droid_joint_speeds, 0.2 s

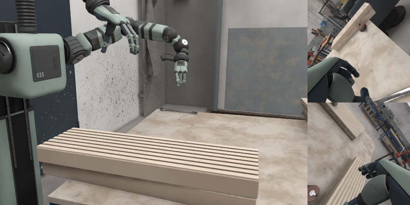R joints 152 23 55 98 63 -20 -17, 520 -131 1116, 0 0 -100, 100 0 0, 81, tips 13 -10 103, 18 89 104, 3 90 105, -11 90 102. L joints 131 53 32 76 33 -56 -117, 526 348 934, 1 -6 -100, -34 94 -6, 16, tips 14 -19 91, 14 -59 92, 5 -36 63, -9 -34 56. Torso joints 659. Camera 913 -799 1152, -39 89 -23, 92 40 -1

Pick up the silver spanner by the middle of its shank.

[0.00, 0.00, 0.00, 0.01, 0.00, 0.00, 0.00, 0.00, 0.000, 0.000, 0.000, 0.000, 0.000, 0.000, 0.000, 0.000, 0.000, 0.000, 0.000, 0.000, -0.52, -0.20, -0.17, -0.46, -0.43, -0.50, -0.46, 0.80, 0.000, 0.000, 0.000, 0.000, 0.000, 0.000, 0.000, 0.000, 0.000, 0.000, 0.000, 0.000, 0.000]
